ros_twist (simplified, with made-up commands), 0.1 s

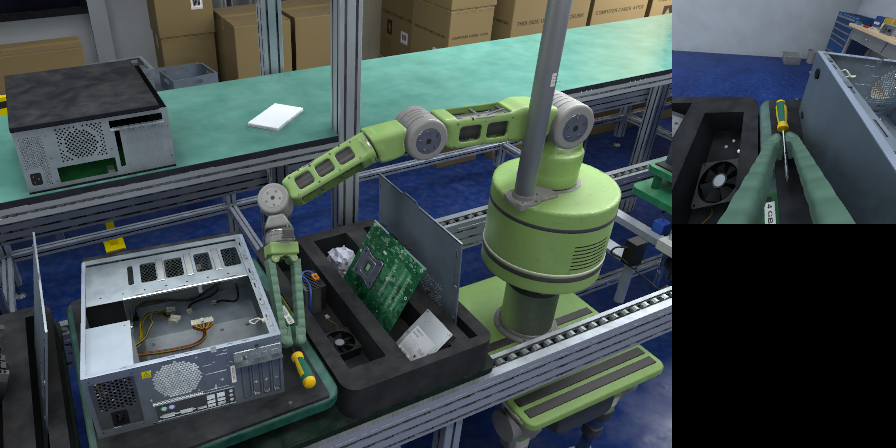R -78 841 896, -71 19 -67, 6 97 22, 4. Camera -1045 1199 1846, 76 -37 -53, -44 -90 0

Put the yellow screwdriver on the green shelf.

twist: {linear: {x: 0.010, y: -0.002, z: 0.030}, angular: {x: 0.00, y: 0.00, z: 0.00}}
gripper: {position: 0.000}
